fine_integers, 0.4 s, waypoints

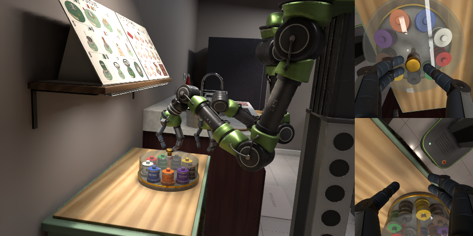R 352 -176 119, -1 0 -100, -79 62 1, 53, tips 0 -36 146, 12 34 146, -12 34 147. L 490 -3 155, 0 0 -100, 96 -30 0, 35, tips 0 26 144, 12 -27 146, -12 -25 146. Base. Camera 294 1088 477, 15 -97 -18, -99 -16 5
35241,-17643,11855,13697,-28215,-63,5274,0,-3574,14574,1151,3389,14628,-1152,3431,14656,49048,-295,15536,-25275,-18648,-55,3511,0,2635,14420,1152,-2663,14617,-1152,-2511,14594,0,0,0

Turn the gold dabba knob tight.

35229,-17647,11865,13702,-28225,-64,5216,0,-3566,14579,1151,3411,14626,-1152,3480,14575,46850,6272,17421,-23596,-20753,-8,5971,0,3902,14501,1151,-3763,14666,-1152,-3826,14642,-3,3,3
